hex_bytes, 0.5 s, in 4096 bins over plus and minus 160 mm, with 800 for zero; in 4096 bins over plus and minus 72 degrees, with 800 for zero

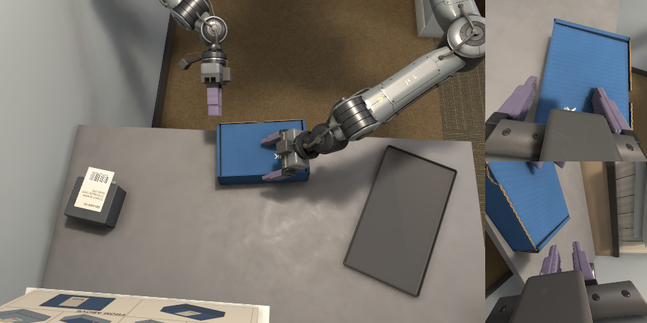R -131 966 497, -1 43 -90, -11 -90 -43, 23. L 9 1014 375, -68 74 3, -2 -5 100, 90. Base. Camera 1903, -5 94 34, 100 6 0

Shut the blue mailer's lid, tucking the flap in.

2B69279AD74177F7E99DF7FD7F680183980282A0C3800800800
